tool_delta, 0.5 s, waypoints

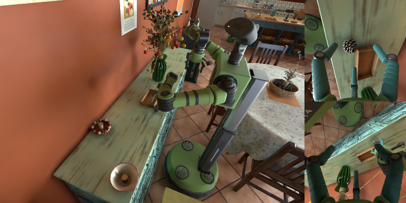R 299 487 873, 0 100 0, -34 0 -94, 102. L 93 732 842, -31 95 -1, -94 -31 -17, 93. Camera 830, 5 65 76, 100 -7 0

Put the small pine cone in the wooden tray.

R500500500 L501479570501500500500
